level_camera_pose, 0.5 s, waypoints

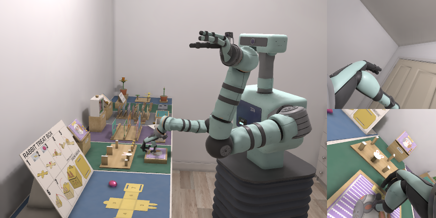R -56 684 1609, 0 100 0, -99 0 14, 9, tips 14 24 91, 15 55 92, 5 36 64. L 94 33 856, -99 -9 -13, -16 33 93, 81, tips 13 10 103, 18 -89 104, 3 -89 105. Base. Camera 709, 1 26 97, 100 -4 0
R486671652500600500401500514009t500500500i500500500m500500500 L523508464401491487484533593081t500500500i500500500m500500500 B500500500

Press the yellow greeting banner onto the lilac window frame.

R486670655500600500401500514002t500504500i501491500m500500499 L523508464401491487485532593081
